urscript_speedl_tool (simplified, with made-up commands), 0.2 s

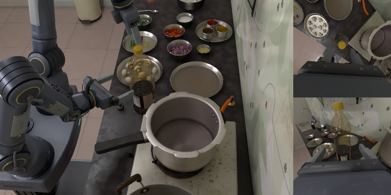R -159 832 793, 71 24 66, 68 0 -73, 110. L -92 665 866, 15 99 -2, 44 -9 -89, 56. Camera 1062, -5 75 66, 100 7 0

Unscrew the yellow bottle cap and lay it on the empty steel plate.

right: speedl(in_tool([0.000, -0.001, 0.004, 0.00, 0.00, 0.00]), a=5)
right: rq_move(0)
left: speedl(in_tool([0.000, 0.000, 0.004, 0.00, 0.00, 0.00]), a=5)
left: rq_move(126)
